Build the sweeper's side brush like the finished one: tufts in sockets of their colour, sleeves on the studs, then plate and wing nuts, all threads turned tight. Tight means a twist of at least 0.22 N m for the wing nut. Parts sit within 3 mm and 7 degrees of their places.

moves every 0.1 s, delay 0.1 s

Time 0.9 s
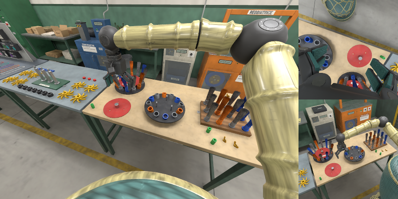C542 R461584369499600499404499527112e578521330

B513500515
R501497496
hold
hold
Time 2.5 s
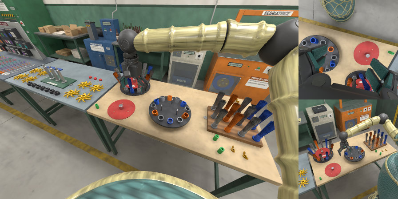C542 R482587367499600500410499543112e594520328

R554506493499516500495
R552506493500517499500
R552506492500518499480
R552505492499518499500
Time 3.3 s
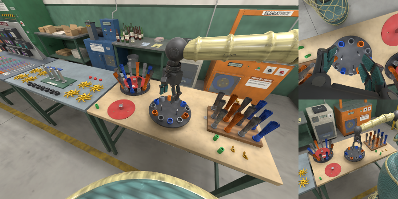C542 R529592361499600500444499583070e633520306

R550506493499518499500
R551506493500518499500
R551506492500518500500
R551505492500518500500e531511465
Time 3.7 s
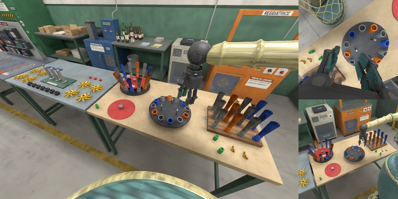C542 R551595358499600500469500595057e648522292

R551506493500518499500
R552507493500517499500
R552506493500516499500
R552506493500515499500
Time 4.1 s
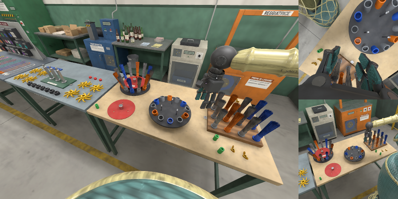C542 R574598356499600500495500600057e662527276

R552508493499514500500
R547509494499512500500e519517470
R541508494500510499500e515515474
R529507496500507499500e510511482
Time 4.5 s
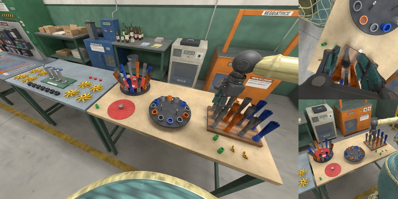C542 R596602353499600500515500599057e671533261

R518506497500504499500
R508504499
hold
hold
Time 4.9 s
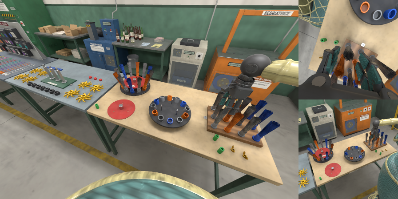C542 R604604352500600500521500598057e675537255

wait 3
R499499500
hold
hold
R499500500
hold
R499502500
R499506500500501500500
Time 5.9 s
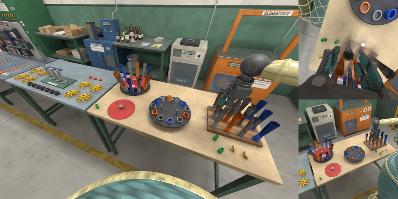C542 R603604352500600500521500598057e675537255

R500516501500502500500
R501528501500503500500
R501537500500503500500
R500540500500502500500
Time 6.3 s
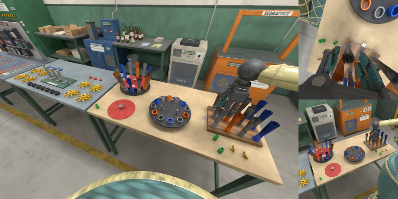C542 R604611352500600500523500597057e675539256

R499536500
R499528500
R500518500500500500460
R500508500500500500460
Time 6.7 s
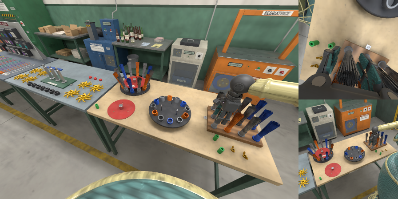C542 R604627352500600500525500597057e675544259

R499502499501500500460
R499500499501500500460
R499499500500500500473
hold
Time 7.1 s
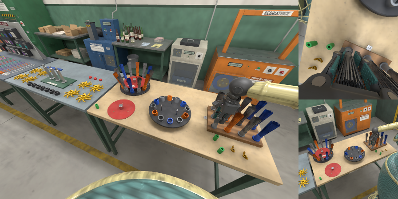C542 R604629352500600500525500597026e676545259

hold
hold
hold
R500490500
R499479500e500496496
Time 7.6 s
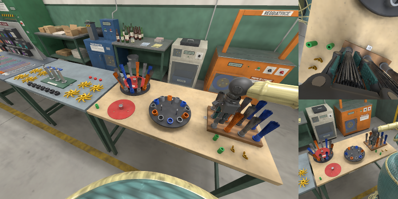C542 R604629352500600500525500597026e676544259

R496470501500500499500
R492466504
R480469511499500498500
R467473518499500497500
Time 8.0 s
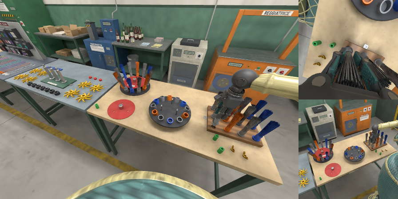C542 R602617353500600500525500597026e674540258

R457479524500500496500
R453485525500500496500e470480547
R452489526500500496500
R451492526500500497500
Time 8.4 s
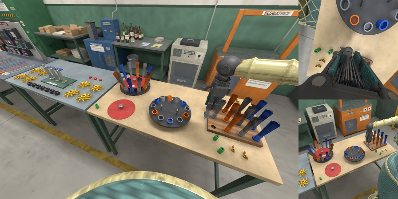C542 R585608362506600499525499597026e663530276

R450493525500500496500
R450492523500500495500
R449492521500500495500
R448493519500500496500e455490538
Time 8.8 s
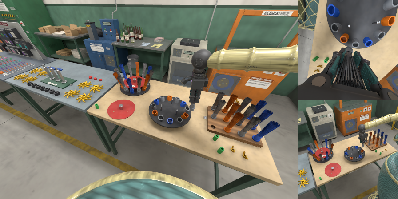C542 R563605373513599498525499597026e645523296

R448493518500500496500e454492536
R448493516500500496500
R446492514500500495500
R445493512500500495500
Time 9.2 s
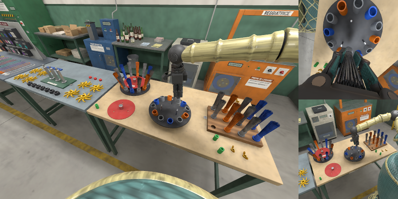C542 R540602380519598497525498597026e624518312

R446493511500499496500
R446494509500500496500
R447498508500500497500
R449503508500500497500
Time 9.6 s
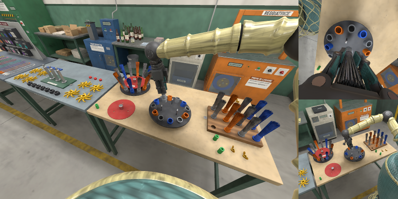C542 R516600385526596496525497597026e600515323

R459510507500500497500
R472516505
R486519502501500499500
R497517500
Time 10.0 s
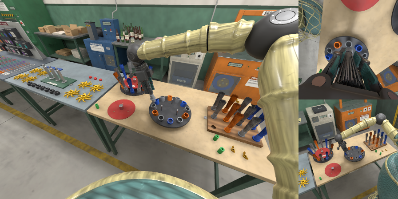C542 R498604387530595496525496597026e582517330

R501509500
hold
hold
hold
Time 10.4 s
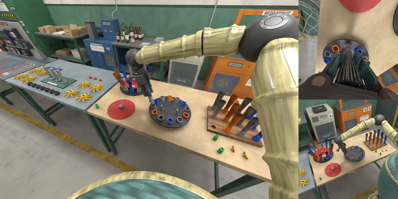C542 R497608388531595497525495597026e580519331

hold
hold
R501500499
hold
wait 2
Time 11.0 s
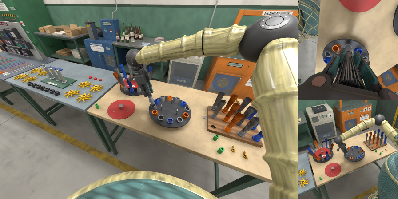C542 R498609387531595497525495597026e580519331

R498500499
R497502499
R499505499
R502509499
R505513499
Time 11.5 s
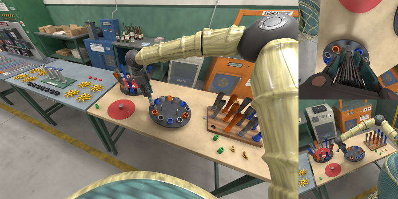C542 R497610387531595497525495597026e580519332

R506515499
R505515499
R504514499
R502508499
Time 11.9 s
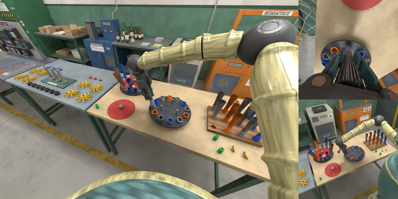C542 R499616387531595497525495597026e581522333

hold
R500500500
hold
R500500500499500500531
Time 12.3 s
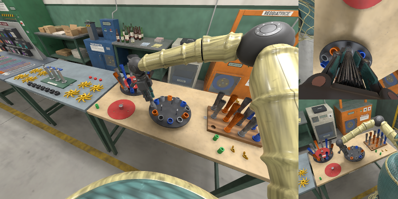C542 R500618387531595497525495597026e582523333

hold
hold
hold
R501499500
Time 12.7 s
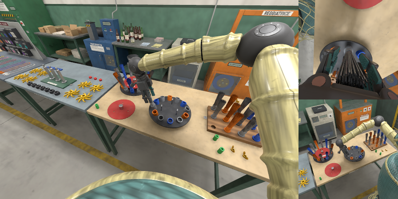C542 R500618387531595496525496597058e582523333

R503492499
R506483497
R511473495
R515467494
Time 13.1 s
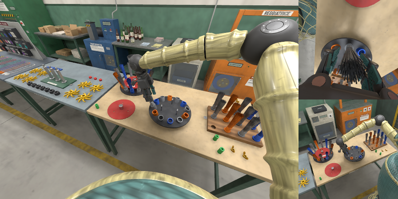C542 R502613386531595496525496597058e583521332

R523471493500500502500
R532478494500500503500
R542489493500500503500
R549496494500500503500
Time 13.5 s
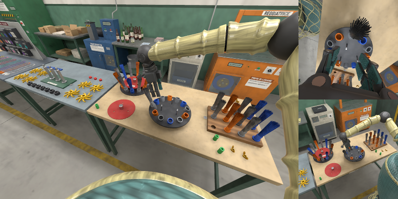C542 R514602384528596497525496597058e595515325

R551502494500500504500
R551506494501500505500e552510477
R551508494501500505500e550513476
R551508495500500505500e547513475
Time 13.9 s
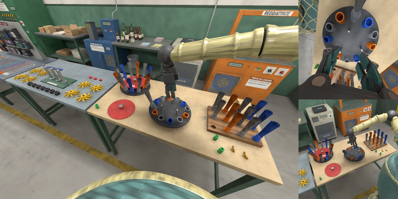C542 R536603381521598498525497597058e617516316

R550508494500500505500e544513474
R550508494500500505500e543514472
R550509494500500505500e541515470
R550509495500500504500e539516469
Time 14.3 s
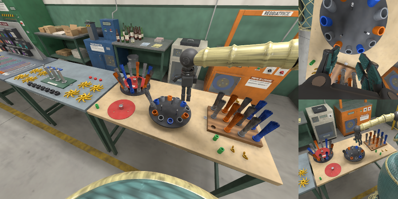C542 R559607379513599498525498597058e637522304

R550508495501500504500
R549508495501500505500
R550510494500500505500
R550512493500500504500
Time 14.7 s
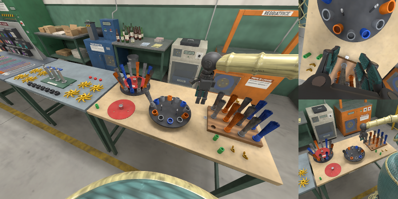C542 R581611377506600499525499597058e654530290

R548516493501500503500
R544520493501500503500
R539525492
R533528492
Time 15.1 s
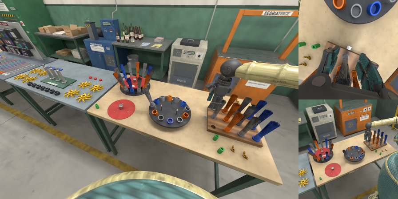C542 R602619375500600500525500597058e666538276

R524524494500500500500e511517488
R516517495500500500460
R508510497500500500460
R502503499500500500460
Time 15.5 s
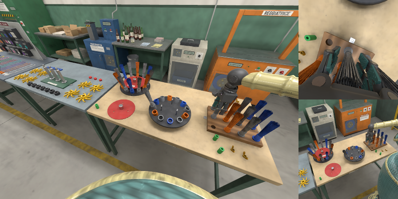C542 R612629372500600500525500597048e671545270

R499500500500500500462
hold
hold
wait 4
R499499500
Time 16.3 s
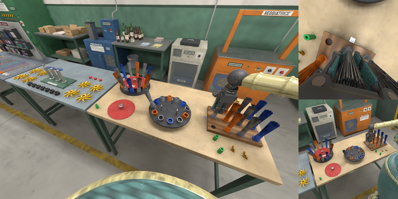C542 R612629372499600500525500597027e671545270

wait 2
R499499500
hold
R499497500
R499489500
R499480500
R497473502499501499500
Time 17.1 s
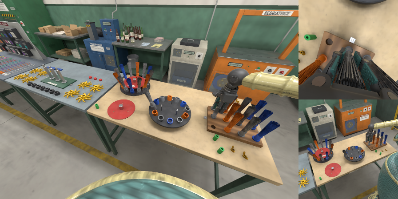C542 R612627372499600500525500597027e671544269

R492470504
R480472512498501499500
R468477520498502499500
R459484525497503498500
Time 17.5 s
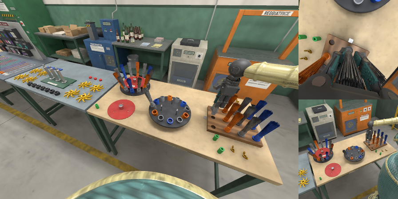C542 R607615375500600499526501597026e668538273

R454488527496504498500
R453490528496504498500e465490546
R453491528496504498500e463493545
R453493528496504498500
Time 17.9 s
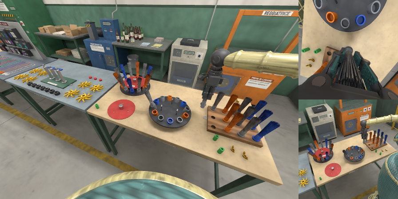C542 R589610386503600493531506595026e654532291

R452493528496504497500
R451492527496504497500
R451492526496504497500
R452493526496504498500
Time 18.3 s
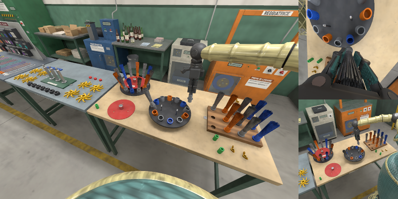C542 R567607398506599485537511592026e634529310

R452493525497505497500
R451493524497504497500
R450493524497504497500
R451496524497504497500
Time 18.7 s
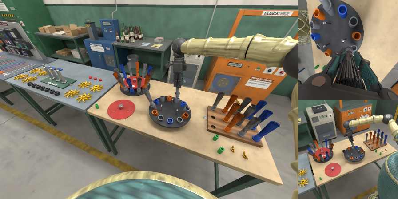C542 R546604408509597478544516589026e612529325

R452499522497503498500
R459506517498502498500
R467512511499502498500
R481515505499501499500
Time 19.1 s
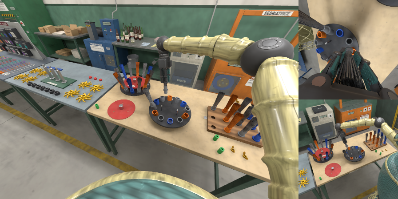C542 R525604417512596473549518585026e589533335

R493514500
R499509498500501500500
hold
hold
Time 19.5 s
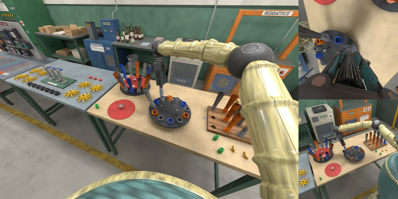C542 R520610418512595472550519584026e583537338

hold
hold
hold
R501499500
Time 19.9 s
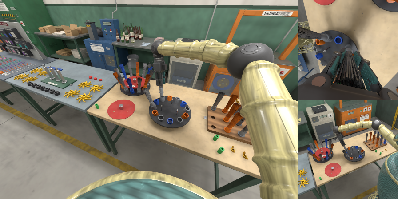C542 R520610418512595472551519584026e583537338

R501500500
hold
hold
R500499499
hold
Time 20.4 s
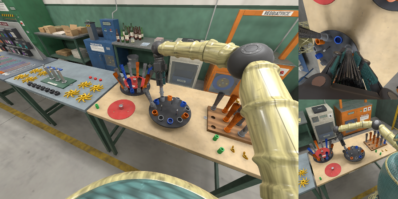C542 R520610418512595472551519584026e584537338

R501500499
R501503498
R502508497
R502513495
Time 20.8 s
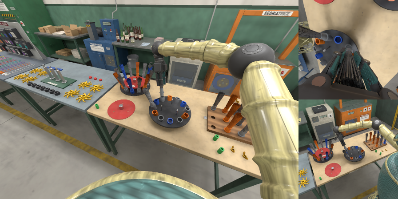C542 R521610418512595472551519584026e584537338

R502515495
R502515495
R501511496
R500505498
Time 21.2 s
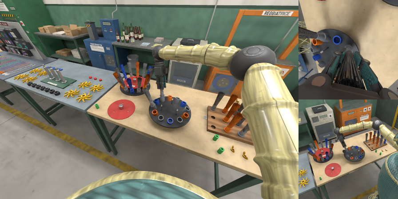C542 R522617416512595472551519584026e587539338

hold
hold
R499500500500500500531
hold
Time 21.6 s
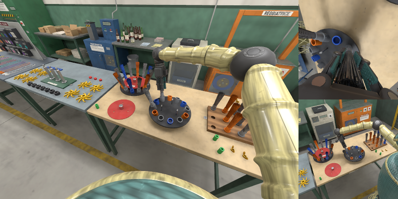C542 R522618416512595472551518584026e587540338

hold
R500500499
hold
hold
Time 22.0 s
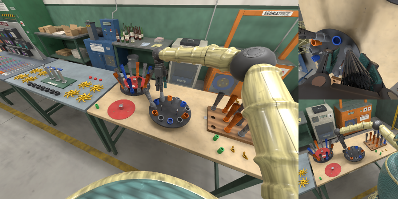C542 R522618415512595472551519584058e587540338

R503495500
R507487499
R513476498
R520467497
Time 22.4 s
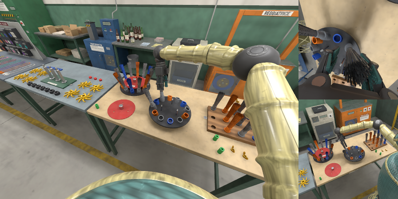C542 R524615415512595472551518584058e589538337

R529466496502500501500
R538473493503500502500
R547484490503500502500
R552496489504500502500
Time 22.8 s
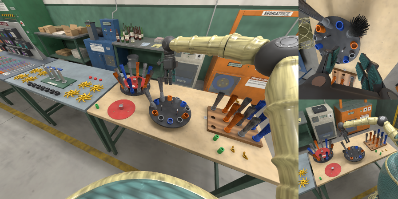C542 R538602413511596475550516585058e599531331

R553505488505500502500
R553510487505500502500
R553512487505500502497
R552512488505500502500
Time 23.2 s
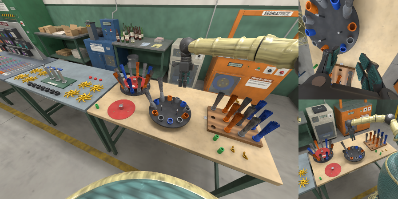C542 R562604408508598483550511586058e621529320

R552512488506500503500
R552512488506500503500
R553512487505500502500
R552512487505500502500
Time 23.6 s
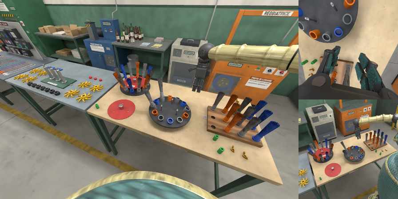C542 R585610403503600491549506587055e640532306

R550514487505500502500
R549517485504500502500
R545522485503500501500
R538528485502500500500
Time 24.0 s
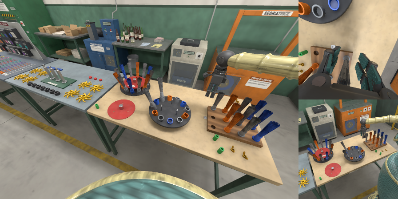C542 R607617397500600498549501587055e655537292

R528528486501500500500
R520523488
R512515492500500500460
R504506497500500500460
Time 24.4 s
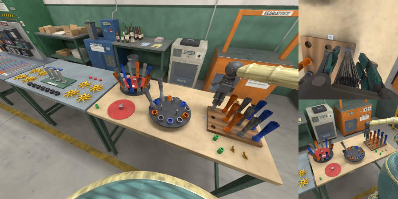C542 R619628392500600500549500587055e663543283

R500501500500500500460
R499500500500500499467
R499499500
R499499500500500500500
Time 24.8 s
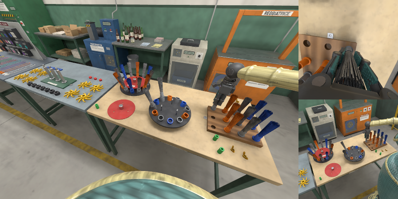C542 R620629392500600500549500587027e664544282

hold
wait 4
R498499500
hold
hold
